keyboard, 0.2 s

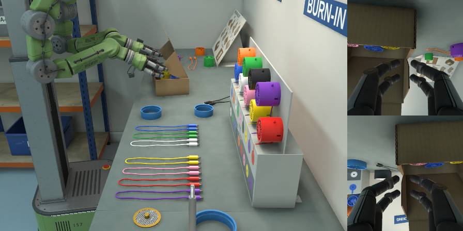R -59 488 1503, 88 46 11, -12 -2 99, 22, tips 18 -19 146, 18 19 146, -18 19 146, -18 -19 146. L -89 485 1717, 88 46 14, -17 3 99, 21, tips 18 19 146, 18 -19 146, -18 -19 146, -18 19 147. Base. Camera 608, -1 43 90, 100 2 0

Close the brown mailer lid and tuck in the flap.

R> a18 r20 s11 j3 L> a22 r21 w9 j4
